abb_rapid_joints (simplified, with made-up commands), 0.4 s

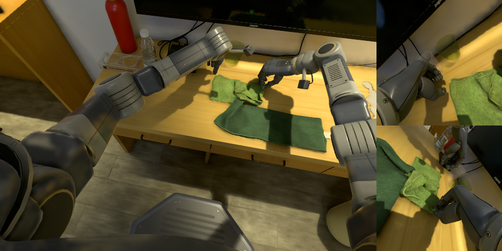R joints 18 66 -43 22 83 -70 -88, 677 -181 524, 12 9 -99, 30 95 12, 0, tips 15 36 124, 22 49 125, 4 48 126, -13 47 121, -28 49 109. L joints 1 65 -64 46 24 -63 52, 696 22 556, 5 1 -100, -100 -8 -5, 24, tips 15 -28 125, 21 -66 125, 4 -66 126, -13 -67 122, -27 -69 109. Torso joints 260. Camera 100 13 1105, 49 10 -87, 20 -98 0
T_ROB_R: MoveAbsJ [18.1,65.8,-43.3,21.8,83.0,-70.3,-87.7], v10, fine, tool0;
T_ROB_R: g_MoveTo 0.0;
T_ROB_R: Set_thumb [15.3,36.4,123.9];
T_ROB_R: Set_index [22.2,49.4,125.4];
T_ROB_R: Set_middle [4.4,47.8,125.8];
T_ROB_R: Set_ring [-12.8,47.4,121.3];
T_ROB_R: Set_little [-28.0,48.9,108.7];
T_ROB_L: MoveAbsJ [0.6,65.4,-63.6,46.1,24.2,-62.9,51.6], v10, fine, tool0;
T_ROB_L: g_MoveTo 23.6;
T_ROB_L: Set_thumb [15.2,-27.6,124.6];
T_ROB_L: Set_index [21.2,-66.4,125.3];
T_ROB_L: Set_middle [3.8,-65.9,125.7];
T_ROB_L: Set_ring [-12.7,-66.7,121.8];
T_ROB_L: Set_little [-27.5,-68.7,109.0];
Set_torso [260.2];

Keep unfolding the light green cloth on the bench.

T_ROB_R: MoveAbsJ [15.6,69.0,-42.4,13.6,83.9,-71.4,-91.1], v100, fine, tool0;
T_ROB_R: g_MoveTo 2.3;
T_ROB_R: Set_thumb [15.1,34.4,123.8];
T_ROB_R: Set_index [20.8,60.6,125.5];
T_ROB_R: Set_middle [3.6,60.6,125.7];
T_ROB_R: Set_ring [-12.7,60.6,122.3];
T_ROB_R: Set_little [-28.1,65.4,110.1];
T_ROB_L: MoveAbsJ [4.2,64.3,-65.6,53.1,26.9,-64.4,48.6], v80, fine, tool0;
T_ROB_L: g_MoveTo 31.3;
T_ROB_L: Set_thumb [15.1,-23.2,124.6];
T_ROB_L: Set_index [21.2,-70.2,125.7];
T_ROB_L: Set_middle [3.8,-70.7,125.7];
T_ROB_L: Set_ring [-12.8,-71.0,121.8];
T_ROB_L: Set_little [-27.5,-73.4,109.0];
